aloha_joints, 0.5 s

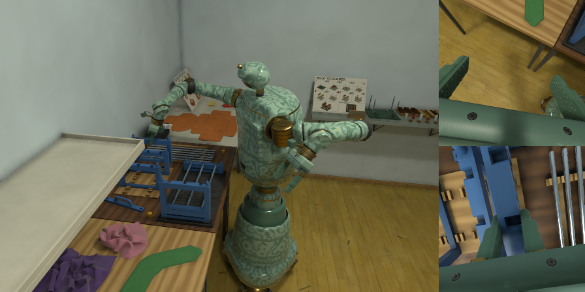R joints 111 44 -109 93 -126 90 52, 589 -278 181, 27 -14 -95, -46 -89 0, 24. L joints 86 147 -63 130 139 -70 -9, 243 526 343, 63 0 -78, -18 -97 -15, 110. Torso joints 289. Base. Camera 815 1396 1004, -31 -83 -46, -94 34 2
[1.510, 2.559, -1.106, 2.263, 2.434, -1.222, -0.160, 1.00, 1.941, 0.764, -1.894, 1.628, -2.198, 1.569, 0.906, 0.22, 0.289, 0.000, 0.000, 0.000]

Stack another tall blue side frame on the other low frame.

[1.510, 2.560, -1.106, 2.264, 2.434, -1.222, -0.160, 1.00, 2.172, 0.747, -1.884, 1.602, -2.077, 1.785, 0.587, 0.00, 0.289, 0.000, 0.000, 0.000]
